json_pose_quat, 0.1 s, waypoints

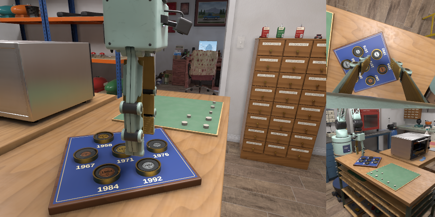R 638 -97 977, 1 0 -100, -99 -15 -1, 81. Base. Camera 291 -255 1155, 90 29 -31, 32 -95 2
{"arm": {"position": [0.638, -0.097, 0.977], "rotation": [0.004, -0.760, 0.650, -0.002], "gripper": 0.081}, "base": [0.000, 0.000, 0.000]}

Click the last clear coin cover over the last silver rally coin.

{"arm": {"position": [0.593, -0.091, 1.019], "rotation": [0.001, -0.760, 0.650, 0.000]}, "base": [0.000, 0.001, 0.000]}
